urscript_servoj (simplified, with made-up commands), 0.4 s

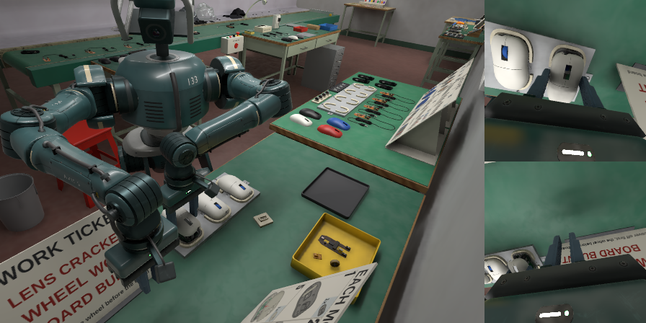R joints 102 24 -102 57 103 -91 8, 598 -194 105, -1 -1 -100, 41 -91 0, 16. L joints 103 -1 -102 80 -76 80 -78, 434 -80 62, 0 0 -100, 41 -91 0, 57. Torso joints 257. Base. Camera 931 -212 601, -71 41 -57, 46 89 7
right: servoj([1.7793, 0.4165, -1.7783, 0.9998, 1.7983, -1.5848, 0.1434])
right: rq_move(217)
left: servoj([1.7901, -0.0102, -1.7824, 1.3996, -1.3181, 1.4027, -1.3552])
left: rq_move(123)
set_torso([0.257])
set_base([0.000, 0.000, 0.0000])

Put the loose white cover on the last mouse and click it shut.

left: servoj([1.7680, -0.0135, -1.7986, 1.3994, -1.3360, 1.3823, -1.3523])
left: rq_move(158)
